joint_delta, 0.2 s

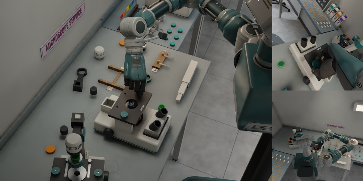R joints 86 60 -87 114 118 -66 -54, 416 -103 150, -1 1 -100, -21 98 1, 15, tips 15 26 125, 18 67 125, 7 45 69, -10 42 62, -21 40 56. Torso joints 640. Base. Camera 385 862 1186, 3 -68 -73, -99 -9 5

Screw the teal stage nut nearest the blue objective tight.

R500500500500500500500492t486506500i513495500m500500500r500500500l500500500 B500500500
